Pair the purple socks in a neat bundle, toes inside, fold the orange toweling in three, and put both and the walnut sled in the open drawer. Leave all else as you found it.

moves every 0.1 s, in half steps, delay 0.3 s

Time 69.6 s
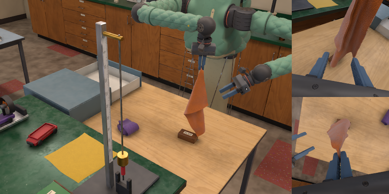C531 R572668597499600500401499510004e498625700 L599698588416554497497500600051e759645641

hold
hold
hold
hold
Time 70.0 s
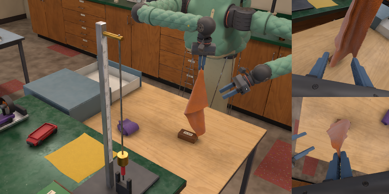C531 R572668597499600500401499510004e498625700 L599698588416554497497500600051e759645641

hold
hold
hold
hold
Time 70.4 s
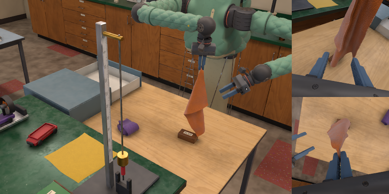C531 R572668597499600500401499510004e498625700 L599698588416554497497500600051e759645641

hold
hold
L476514507500490500494
L453532509500480500500
L445538510500478500493
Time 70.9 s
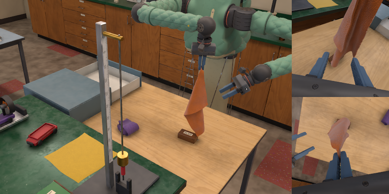C531 R572668597499600500401499510004e498625700 L599698588416554497497500600051e759645641

L448536508500480500500
L450532507500480500500e446504452
R501496504 L448532506500486500500
L448528498
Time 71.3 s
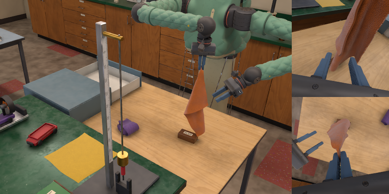C531 R571668597499600500401499510004e498625700 L589706589417554485482500598040e751646635

L459526496500498500492
L476512497
L489504502500498500468
hold
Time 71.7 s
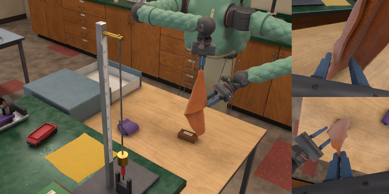C531 R571668597499600500401499510004e498625700 L578713588418554480476500597032e741647626

hold
hold
L498498504
hold
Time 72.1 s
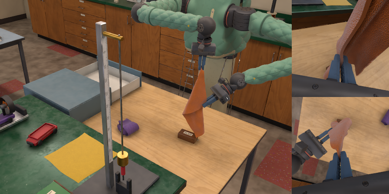C531 R572668597499600500401499510004e498625700 L577714588418554480476499597005e740648626

hold
hold
hold
L497496507
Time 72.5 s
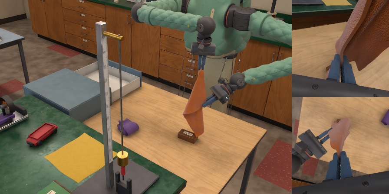C531 R571668597499600500401499510004e498625700 L577714588419554480476499597005e740648625

hold
hold
hold
hold
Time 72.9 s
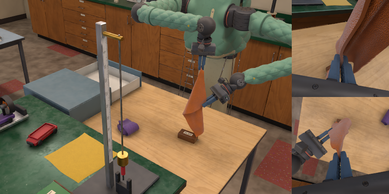C531 R572668597499600500401499510004e498625700 L577714588419554480476499597005e740648625

hold
hold
hold
hold
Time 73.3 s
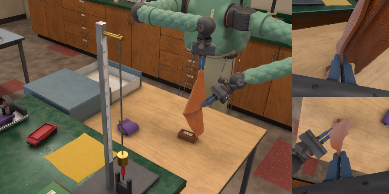C531 R571668597499600500401499510004e498625700 L576714588419554480476499597005e740648625

hold
hold
R463496524499492498500 L477484513498510489500
R426494544499482498500 L454470521496518479500
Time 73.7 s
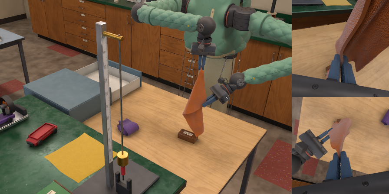C531 R571668597499600500401499510004e498625700 L577714588419554480476499597005e740648625

R403494553499478498500e433512544 L438464527492522474500e430476453
R404494554500478500500e439508545 L438464527492524474500e427474455
R412492552501478502500e447510543 L446462524495522474500e426474458
R418494550501476502500e448514544 L452464522495522474500
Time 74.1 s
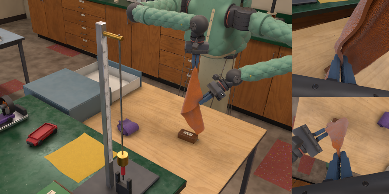C531 R556668606500600499400500497004e486626709 L567709592425565488489506599005e731645620

R418496550500476500500e447514547 L452466522493522476500
R415498549502478499500e448514552 L448468523493522476500
R411500550502478499500e451514552 L445468525493522476500
R411504550500476500500 L443470526493522476500
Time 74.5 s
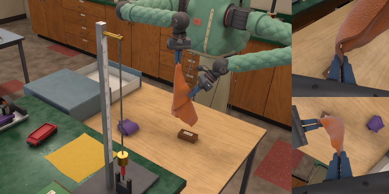C531 R540667615500600499402500482004e472627721 L557703595436576495504510599005e717638612

R412510549500476500500 L443470526495522474500
R418514547501476502500 L446474527495522474500
R419518544501476502500e464522548 L446478527493522476500
R421520543500476500500e466522549 L448480527494522477500
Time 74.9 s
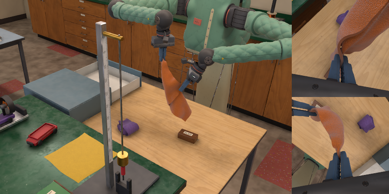C531 R520669625501600499406500466004e459630736 L545697600451587501523512597005e698632605

R421526543500476500500e467526551 L446480527493522476500
R422530545500476500500e469528552 L445482529493520476500
R421532543500476500500e473528549 L441482530494520477500e381474495
R421532540500476500500e477528544 L442484529494522477500
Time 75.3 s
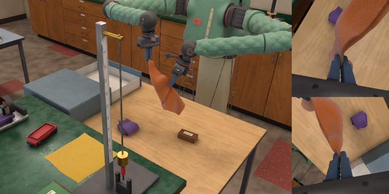C531 R503674634500600500414500450004e450633749 L533693605467594504540510591005e677624602

R421532540500476500500e478524546 L442482529494522477500
R422534542500478500500 L445486529493520476500
R421534543500476500500 L442482529493520476500
R426534540501478502500 L446484527493520478500
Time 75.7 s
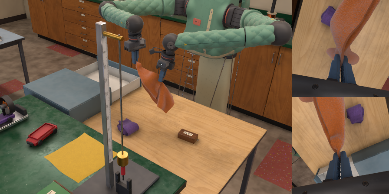C531 R486682643501600500424500435004e444638763 L521691611485599504555505583005e655618602

R453518527499486503500 L466490518497514488500
R488504511
L507496500
hold
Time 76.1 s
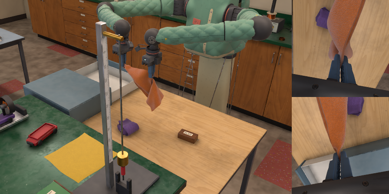C531 R470689651500600500434500425004e440642773 L510688617500600500566500575005e636614605

hold
hold
R498498501 L498498501
R499498498 L499498498
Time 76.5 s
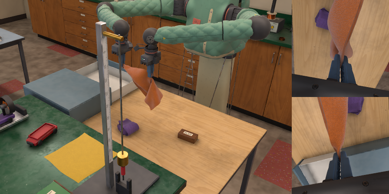C531 R471689650500600500434500425004e440642774 L510688616499600501566500575005e636614605

R502498499 Le482502502
hold
hold
hold
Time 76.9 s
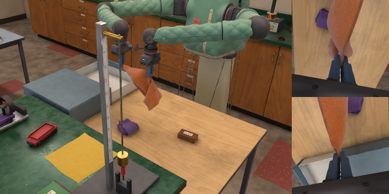C531 R471689650500600500434500425004e440642773 L510688616500600501566500575005e636613605

hold
hold
hold
hold
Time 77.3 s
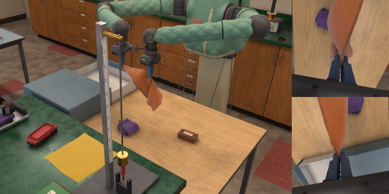C531 R471689650500600500434500425004e440642773 L510688616499600501566500575005e636613605

hold
hold
hold
hold
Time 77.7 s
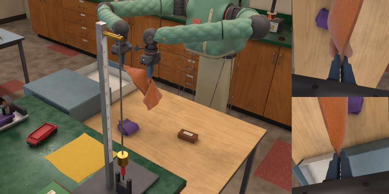C531 R471689650500600500434500425004e440642773 L510688616500600501566500575005e636613605

hold
hold
hold
hold
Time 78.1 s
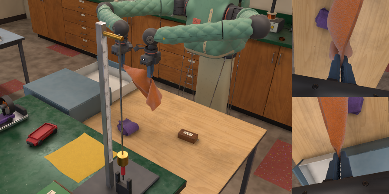C531 R471689650500600500434500425004e440642773 L510688616500600501566500575005e636613605

hold
hold
hold
hold
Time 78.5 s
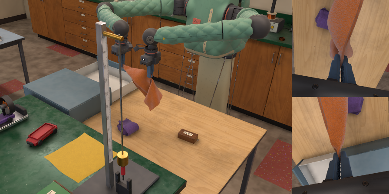C531 R471689650500600500434500425004e440642773 L510688616500600501566500575005e636613605

hold
hold
hold
hold
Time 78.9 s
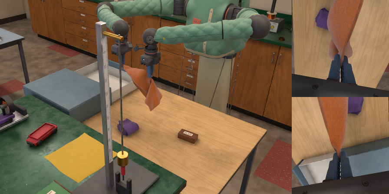C531 R471689650500600500434500425004e440642773 L510688616500600501566500575005e636613605

hold
hold
hold
hold
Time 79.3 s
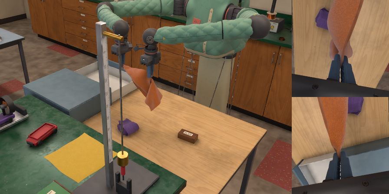C531 R471689650500600500434500425004e440642773 L510688616500600501566500575005e636613605

hold
hold
hold
hold
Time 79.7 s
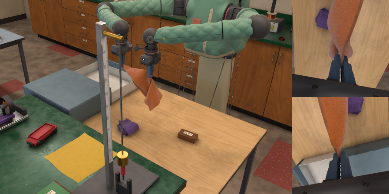C531 R471689650500600500434500425004e440642773 L510688616500600501566500575005e636613605

hold
hold
hold
hold
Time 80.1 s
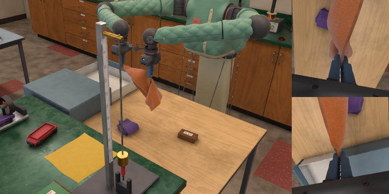C531 R471689650500600500434500425004e440642773 L510688616500600501566500575005e636613605

hold
hold
hold
hold
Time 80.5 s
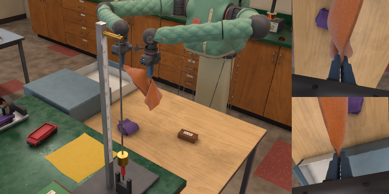C531 R471689650500600500434500425004e440642773 L510688616500600501566500575005e636613605

hold
hold
hold
hold
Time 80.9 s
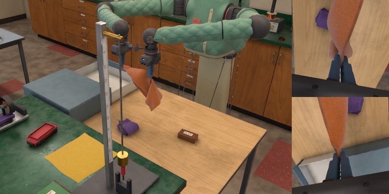C531 R471689650500600500434500425004e440642773 L510688616500600501566500575005e636613605

hold
hold
hold
hold
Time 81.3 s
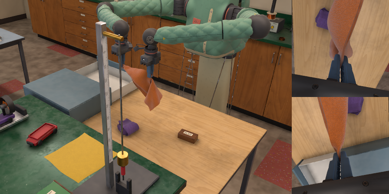C531 R471689650500600500434500425004e440642773 L510688616500600501566500575005e636613605

hold
hold
L504496499499500498509
L508496497
L509498496
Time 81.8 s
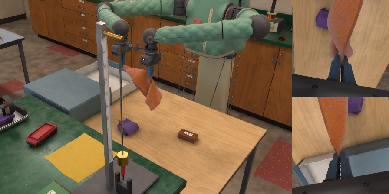C531 R471689650500600500434500425004e440642773 L510688616500600501566500575005e636613605

L509498496500502500509
L509496496
L511496495500500500509
L510496493
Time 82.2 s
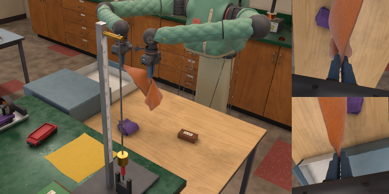C531 R471689650500600500434500425004e440642773 L511688615500600500566500575007e637613605

L508496494500500500509
L506496498
hold
hold
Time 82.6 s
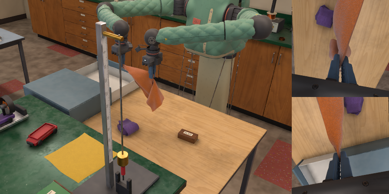C531 R471689650500600500434500425004e440642773 L513688614500600500566500575007e639613605

hold
hold
hold
hold
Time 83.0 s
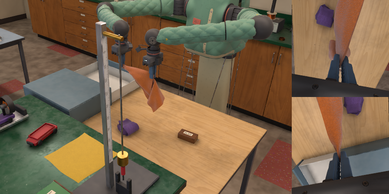C531 R471689650500600500434500425004e440642773 L513688613500600501566500575007e639614605

L503498501
L499498503498500501490
L492498510
L487496516
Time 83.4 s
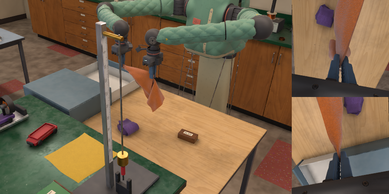C531 R471689650500600500434500425004e440642773 L513688613500600501566500575007e639614605

L490496514
hold
hold
hold
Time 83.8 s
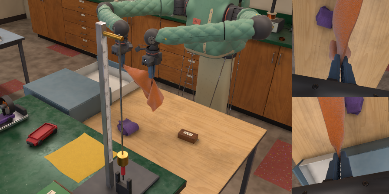C531 R471689650500600500434500425004e440642773 L511688615500600500566500575005e637614605

hold
hold
hold
hold
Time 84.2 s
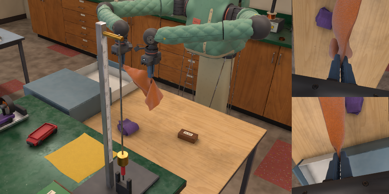C531 R471689650500600500434500425004e440642773 L511688615500600500566500575005e637614605

hold
hold
hold
hold
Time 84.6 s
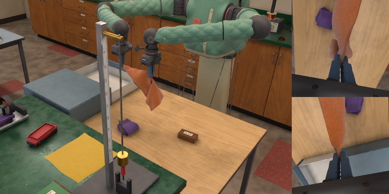C531 R471689650500600500434500425004e440642773 L511688615500600500566500575005e637614605

hold
hold
hold
hold
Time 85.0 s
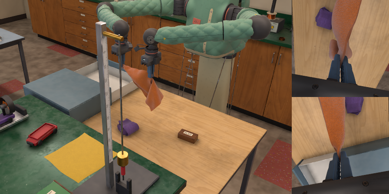C531 R471689650500600500434500425004e440642773 L511688615500600500566500575005e637614605

hold
hold
hold
hold
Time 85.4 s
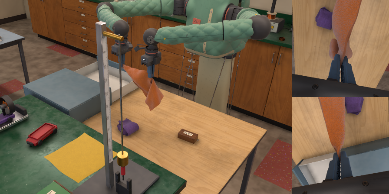C531 R471689650500600500434500425004e440642773 L511688615500600500566500575005e637614605

hold
hold
hold
hold
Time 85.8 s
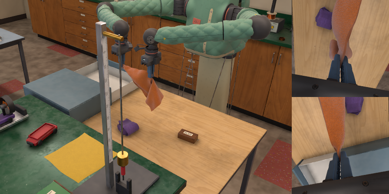C531 R471689650500600500434500425004e440642773 L511688615500600500566500575005e637614605

hold
hold
hold
hold
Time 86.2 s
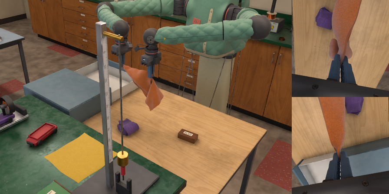C531 R471689650500600500434500425004e440642773 L511688615500600500566500575005e637614605

hold
hold
R522482490500510500500 L511508495502488511500
R543468478500522500500 L522518490506478523500
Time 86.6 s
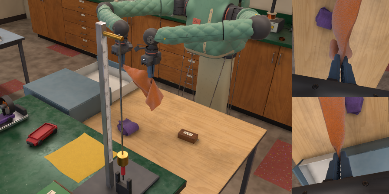C531 R471689650500600500434500425004e440642773 L511688615500600500566500575005e637614605

R553464472500526500500e521488445 L532522486506476527500
R555464471500528500500e521486448 L532522483506476527500e557536488
R552464473500528500500e522488447 L526522485506476527500
R550466474500528500500 L523518487504476528500
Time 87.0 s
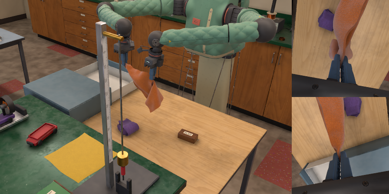C531 R478684646500600500425500434004e442639767 L514692614487599502556506583005e647619603

R550472474501528497500 L523526492505476526500
R550468471499528498500 L522520490506476527500
R550472471500528500500 L521520491506476527500
R552476473500528500500 L522520490506474527500
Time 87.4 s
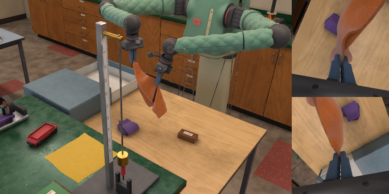C531 R489678639500600500413500452004e446636758 L520697610467594502538511592005e663625601

R549480472500526500500e529492450 L519518492503474527500
R547482473500524500500e530488451 L517520493503476527500
R546484475499522498500 L515520497506476527500
R547486473499522498500 L515522497506476527500e537540504
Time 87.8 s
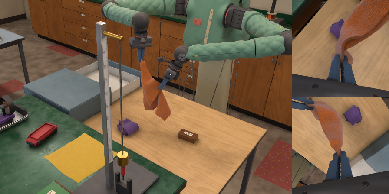C531 R500673632500600500405500470004e451633748 L524702607448586498518513598005e677632601

R549484470500524500500 L515518497504474528500
R552486470500524500500 L515520497506474527500
R550488471498524501500 L514520500506476527500
R549488470498524501500 L513518498504476528500
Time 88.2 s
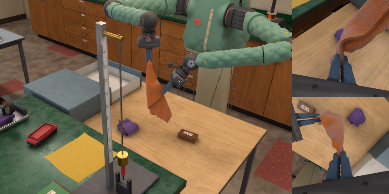C531 R512670624501600501401501489004e457630739 L528708605432572490495509599005e688640603

R550488471499522498500 L513518498503476527500
R547490473499522498500e540498452 L514518500505478526512
R528494484500514500500e530496466 L508508502504486517500
L507498503502494506524
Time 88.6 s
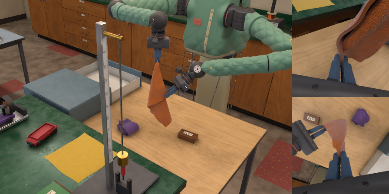C531 R522668618501600500400501504004e464629730 L531712604422560481478503598005e697653605

hold
L506492508
R501496504 L533474517
L562456524
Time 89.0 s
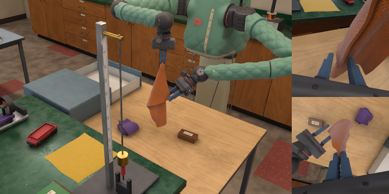C531 R525668615500600500401500510004e466628727 L532713604419555477472499596032e700658607

L574446528e562468521
L569448528e558468522
L542468520
hold
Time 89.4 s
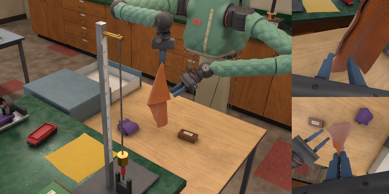C531 R526668615500600500401500510004e467627727 L545704609419554477472500596032e712654610

hold
L496498501
hold
hold
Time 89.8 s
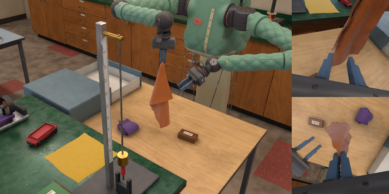C531 R525668615501600500401500510004e466628727 L548702610419555477472499596032e717652612

hold
hold
hold
hold
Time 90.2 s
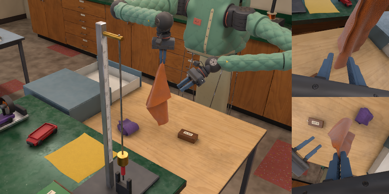C531 R526668615500600500401500510004e467627727 L549702610419555477472499596032e717651612

hold
hold
hold
hold
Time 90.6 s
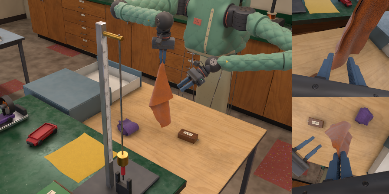C531 R525668615501600500401500510004e467628727 L548702610420555477472499596032e717651612

hold
hold
hold
hold
